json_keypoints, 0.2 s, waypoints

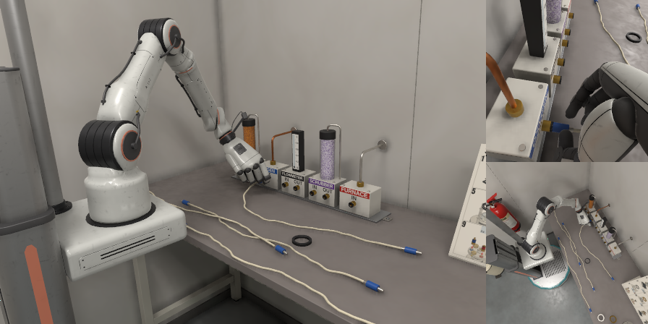R 665 154 46, 45 9 -89, -13 -98 -16, 10, tips 22 44 155, 25 88 156, 9 63 94, -14 61 83, -32 58 74. Base. Camera -276 -924 549, 60 75 -29, 77 -64 -5
{"arm": {"points": [610.9, 143.6, 152.7, 666.5, 168.8, 48.3, 662.6, 139.2, 43.4], "thumb": [21.8, 44.1, 154.6], "index": [24.9, 88.3, 156.5], "middle": [8.8, 62.8, 93.9], "ring": [-14.2, 60.8, 83.0], "little": [-31.8, 58.5, 73.9]}, "base": [0.0, 0.0, 0.000]}

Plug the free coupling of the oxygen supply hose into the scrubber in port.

{"arm": {"points": [605.7, 119.8, 172.1, 661.1, 146.4, 67.7, 656.6, 113.8, 62.4], "thumb": [24.2, 41.9, 154.6], "index": [24.9, 91.3, 156.4], "middle": [8.8, 62.9, 99.0], "ring": [-14.1, 57.5, 88.1], "little": [-30.7, 56.7, 79.8]}, "base": [-0.2, -0.2, 0.000]}
